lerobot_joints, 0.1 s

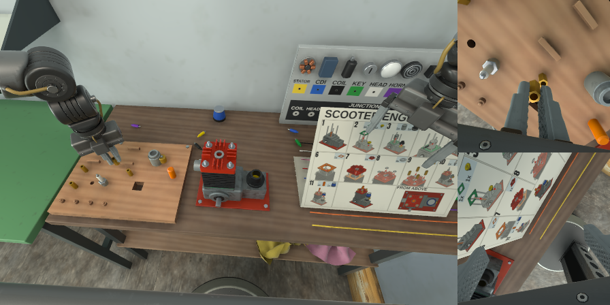R joints 140 46 -131 125 -70 26 -150, 428 -341 266, 0 0 -100, -76 -65 0, 110. L joints 104 50 -119 109 -70 2 -2, 484 368 89, 1 0 -100, 51 -86 0, 12. Torso joints 742. Base. Camera 125 3 606, 61 3 -79, 5 -100 0
{"right_j1.pos": 139.8, "right_j2.pos": 45.7, "right_j3.pos": -131.4, "right_j4.pos": 124.5, "right_j5.pos": -69.7, "right_j6.pos": 25.5, "right_j7.pos": -149.7, "right_grip.pos": 100, "left_j1.pos": 103.8, "left_j2.pos": 49.7, "left_j3.pos": -118.5, "left_j4.pos": 108.8, "left_j5.pos": -70.0, "left_j6.pos": 2.3, "left_j7.pos": -1.7, "left_grip.pos": 11, "t1.pos": 741.6, "forward.pos": 0.0, "left.pos": 0.0, "turn_left.pos": 0.0}

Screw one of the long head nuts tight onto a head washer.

{"right_j1.pos": 139.8, "right_j2.pos": 45.8, "right_j3.pos": -131.4, "right_j4.pos": 124.6, "right_j5.pos": -69.7, "right_j6.pos": 25.4, "right_j7.pos": -149.7, "right_grip.pos": 100, "left_j1.pos": 104.7, "left_j2.pos": 44.7, "left_j3.pos": -115.4, "left_j4.pos": 111.4, "left_j5.pos": -72.3, "left_j6.pos": 4.1, "left_j7.pos": 16.5, "left_grip.pos": 0, "t1.pos": 742.0, "forward.pos": 0.0, "left.pos": 0.0, "turn_left.pos": 0.0}
